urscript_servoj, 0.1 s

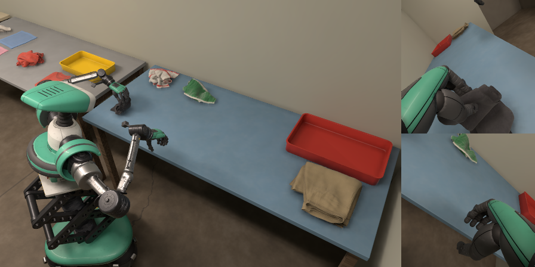R joints 85 85 -43 134 91 -75 25, 447 -230 169, -1 0 -100, 90 43 0, 40, tips 15 19 124, 21 74 125, 4 75 126, -12 75 122, -28 77 109. L joints -17 81 35 108 131 -63 -61, 474 316 74, 10 -29 -95, -42 85 -31, 7, tips 16 -29 125, 21 -51 126, 3 -50 127, -13 -48 122, -28 -49 109. Torso joints 126. Base. Camera 78 -1316 1296, 37 63 -68, 85 -53 -3
servoj([1.4755, 1.4767, -0.7560, 2.3317, 1.5862, -1.3157, 0.4318]) # right
rq_move(148) # right
set_thumb([0.015, 0.019, 0.124]) # right
set_index([0.021, 0.074, 0.125]) # right
set_middle([0.004, 0.075, 0.126]) # right
set_ring([-0.012, 0.075, 0.122]) # right
set_little([-0.028, 0.077, 0.109]) # right
servoj([-0.2967, 1.4202, 0.6130, 1.8824, 2.2838, -1.0931, -1.0670]) # left
rq_move(237) # left
set_thumb([0.016, -0.029, 0.125]) # left
set_index([0.021, -0.051, 0.126]) # left
set_middle([0.003, -0.050, 0.127]) # left
set_ring([-0.013, -0.048, 0.122]) # left
set_little([-0.028, -0.049, 0.109]) # left
set_torso([0.126])
set_base([0.000, 0.000, 0.0000])

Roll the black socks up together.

servoj([1.4754, 1.4764, -0.7563, 2.3320, 1.5853, -1.3159, 0.4320]) # right
rq_move(147) # right
set_thumb([0.015, 0.018, 0.125]) # right
servoj([-0.2862, 1.3307, 0.6209, 1.8589, 2.3198, -1.1280, -1.1356]) # left
rq_move(255) # left
set_thumb([0.017, -0.048, 0.119]) # left
set_index([0.020, -0.041, 0.122]) # left
set_middle([0.005, -0.043, 0.123]) # left
set_ring([-0.012, -0.047, 0.122]) # left
set_little([-0.028, -0.050, 0.109]) # left
set_base([0.000, 0.000, -0.0002])
